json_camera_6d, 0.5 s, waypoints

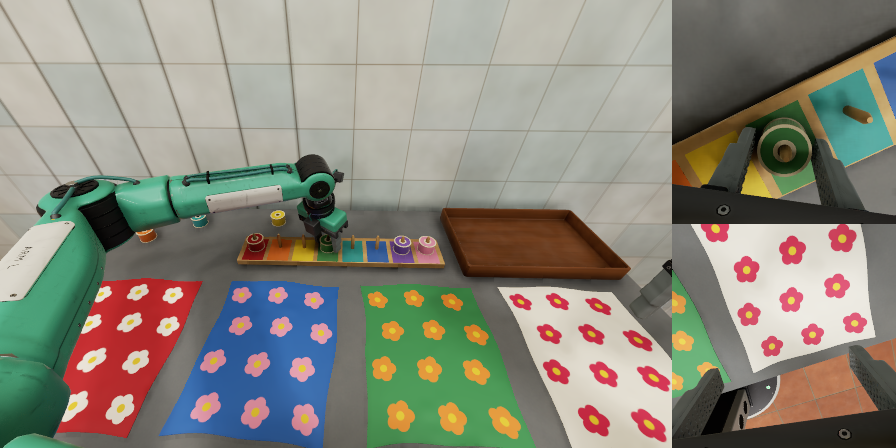R 456 115 354, 0 78 63, 98 13 -15, 110. L -22 46 712, 10 66 74, 79 40 -46, 49. Base. Head 11 39. Camera 525, 0 -77 -63
{"right": {"position": [0.456, 0.115, 0.354], "rotation": [0.199, -0.619, 0.760, 0.980, 0.126, -0.154], "gripper": 0.110}, "left": {"position": [-0.022, 0.046, 0.712], "rotation": [0.603, -0.636, 0.481, 0.791, 0.398, -0.465], "gripper": 0.049}, "base": [0.000, 0.000, 0.000], "head": [0.200, 0.682]}

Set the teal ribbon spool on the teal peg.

{"right": {"position": [0.455, 0.115, 0.354], "rotation": [0.199, -0.620, 0.759, 0.980, 0.125, -0.155], "gripper": 0.110}, "left": {"position": [-0.021, 0.004, 0.677], "rotation": [0.603, -0.637, 0.480, 0.791, 0.399, -0.464], "gripper": 0.049}, "base": [0.000, 0.000, 0.000], "head": [0.200, 0.683]}
